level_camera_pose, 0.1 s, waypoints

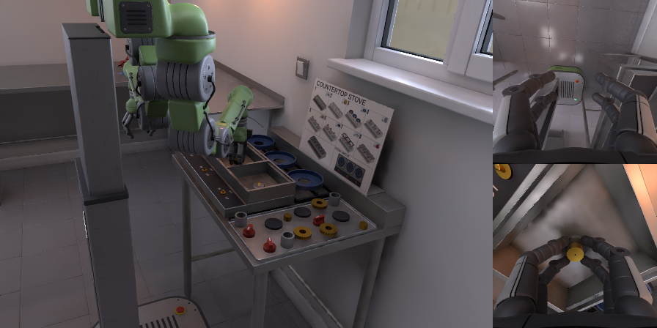R -3 661 1413, -1 100 0, 21 0 98, 16, tips 18 -16 147, 18 16 147, -18 16 147, -18 -16 147. L -403 608 1523, 0 100 0, 88 0 48, 60, tips 18 38 147, 18 -38 146, -18 -38 146, -18 38 146. Base. Camera 728, 2 43 90, 100 -5 0
R499665603499600500521500598016t500500500i500500500m500500500r500500500 L399652631500600500588500548060t500500500i500500500m500500500r500500500 B500500500

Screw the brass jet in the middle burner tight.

R499665603500600500491500600016t500499501m500499500 Li500499501m500499501r500501501 B501500500
